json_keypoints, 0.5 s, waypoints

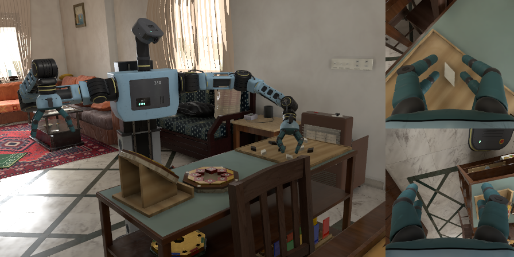R 337 -463 1061, 0 0 -100, 0 100 0, 112, tips 19 -66 131, 19 66 131, -19 66 131, -19 -66 131. L 546 478 878, 47 -38 -80, -63 -78 0, 43, tips 19 29 131, 19 -30 131, -19 -29 131, -19 29 131. Base. Camera 1638 -563 1342, -86 44 -24, 46 88 -4
{"right": {"points": [337.5, -463.3, 1181.2, 337.2, -529.1, 1061.2, 337.2, -397.4, 1061.2], "thumb": [18.6, -65.9, 131.1], "index": [18.6, 65.8, 131.2], "middle": [-18.6, 65.8, 131.2], "ring": [-18.6, -65.8, 131.2]}, "left": {"points": [490.1, 523.6, 973.9, 526.5, 453.6, 878.2, 565.9, 502.5, 878.0], "thumb": [18.6, 29.4, 131.0], "index": [18.6, -29.7, 131.1], "middle": [-18.6, -29.0, 130.9], "ring": [-18.6, 29.3, 130.8]}, "base": [0.0, 0.0, 0.000]}

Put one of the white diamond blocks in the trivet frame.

{"right": {"points": [337.6, -463.1, 1181.2, 337.3, -529.1, 1061.2, 337.3, -397.4, 1061.2], "thumb": [18.6, -65.8, 131.2], "index": [18.6, 65.7, 131.2], "middle": [-18.6, 65.7, 131.2], "ring": [-18.6, -65.7, 131.2]}, "left": {"points": [491.8, 522.7, 952.4, 534.3, 460.8, 856.6, 560.3, 491.9, 856.7], "thumb": [18.6, 16.8, 128.7], "index": [18.6, -11.5, 127.9], "middle": [-18.6, -12.0, 127.7], "ring": [-18.6, 12.2, 127.6]}, "base": [0.1, 0.3, 0.000]}
